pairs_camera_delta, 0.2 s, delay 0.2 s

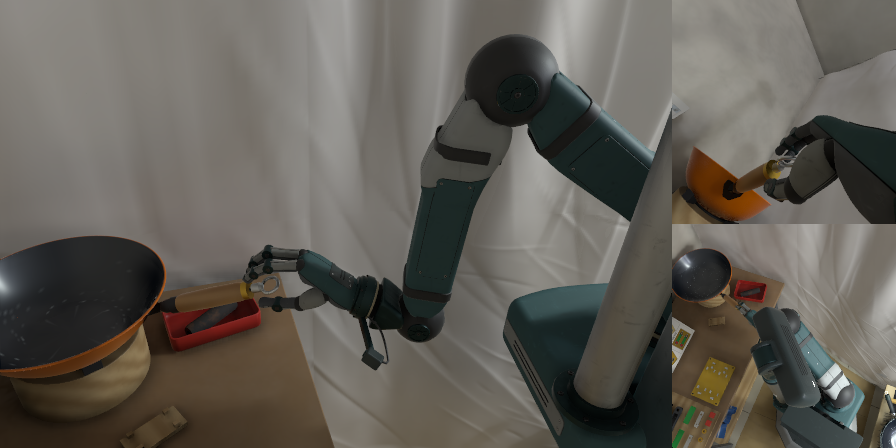R -110 93 747, -94 22 26, -32 -85 -43, 35, tips 15 22 124, 24 72 125, 6 72 125. Base. Camera 1468, 1 -85 -52

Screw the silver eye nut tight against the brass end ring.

position x=+3 y=-1 z=-2 rotation rx=+3.8 ry=+3.8 rz=-4.9 grip=+1 thumb thumb_x=+0 thumb_y=+0 thumb_z=+0 index index_x=+0 index_y=+0 index_z=+0 middle middle_x=+0 middle_y=+0 middle_z=+0 | base forward=+0 left=+0 turn_left=+0.0
